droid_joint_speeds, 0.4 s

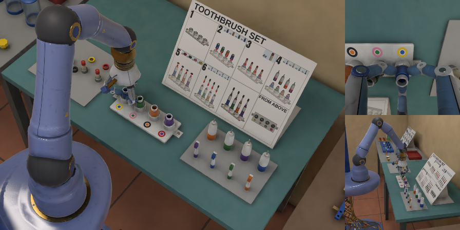R joints -28 27 -18 118 14 38 -59, 448 88 888, -1 0 -100, 50 86 0, 25, tips 0 -21 133, 17 10 133, -17 10 132. Torso joints 530. Base. Camera -285 -560 2186, 48 31 -82, 58 -81 4

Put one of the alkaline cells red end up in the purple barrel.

[0.00, 0.00, 0.00, 0.00, 0.00, 0.00, 0.00, 0.73, 0.000, -0.011, 0.000, 0.014, 0.009, 0.000, -0.014, 0.010, 0.000, 0.000, 0.000, 0.000, 0.000]
